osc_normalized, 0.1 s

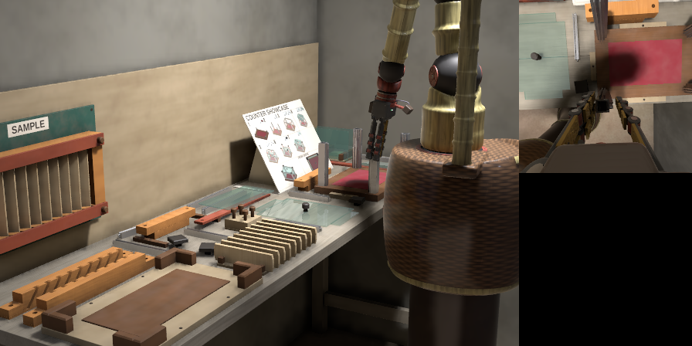R 343 -389 1015, 15 -2 -99, -11 -99 1, 41. Base. Camera -314 1939 1556, 41 -88 -25, -91 -42 -1

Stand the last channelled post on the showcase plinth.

[0.001, 0.002, -0.001, 0.000, 0.000, 0.000, 0.31, 0.000, 0.000, 0.000]
